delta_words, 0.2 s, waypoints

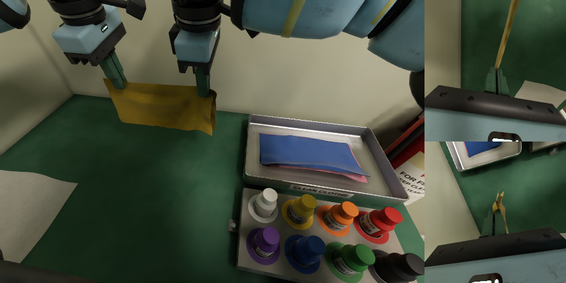R -16 203 323, 2 99 13, -17 13 -98, 2. L -196 204 354, 2 99 13, -17 13 -98, 2. Base. Head 10 48. Camera 398, 0 74 67, 100 0 0

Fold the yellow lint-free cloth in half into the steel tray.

R right 0 tipaway 0 open 2 L up 1 tipaway 0 close 2 B500500500 E500500
